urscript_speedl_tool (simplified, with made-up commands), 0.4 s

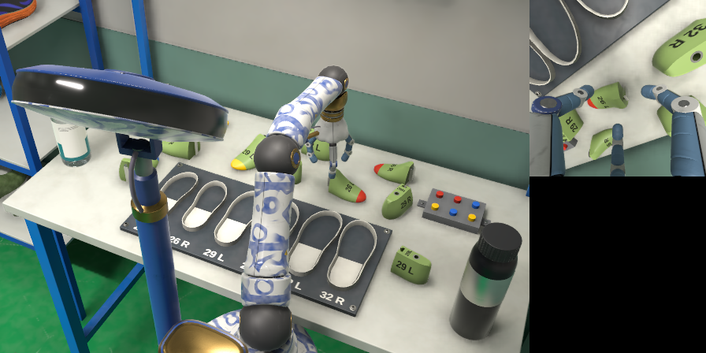R 182 1051 1281, 5 100 -3, -2 3 100, 77, tips 0 -47 147, 40 23 147, -40 23 147. Base. Camera 1156, 0 65 76, 100 -1 0

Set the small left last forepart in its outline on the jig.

speedl(in_tool([0.000, 0.000, 0.000, 0.00, 0.00, 0.00]), a=5)
rq_move(115)
set_thumb([0.000, 0.000, 0.000])
set_index([0.000, 0.000, 0.000])
set_middle([0.000, 0.000, 0.000])
set_base([0.079, -0.061, 0.071])
